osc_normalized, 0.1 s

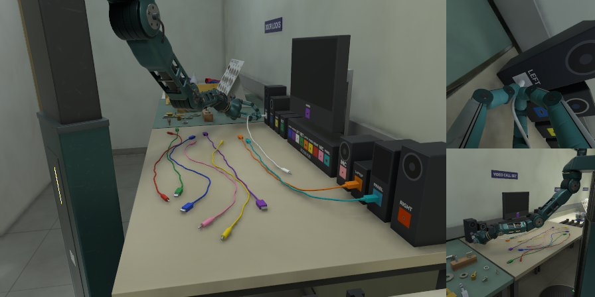R 723 217 900, 84 -46 -28, -30 -83 47, 0, tips 0 -9 153, 0 0 149, -9 5 153. Base. Camera -306 -850 1210, 58 75 -30, 79 -62 -3

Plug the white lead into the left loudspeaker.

[-0.017, 0.006, 0.007, 0.000, 0.000, 0.000, 0.88, 0.000, -0.095, 0.025, 0.107, 0.063, 0.044, -0.106, 0.062, 0.044, 0.000, 0.000, 0.000]
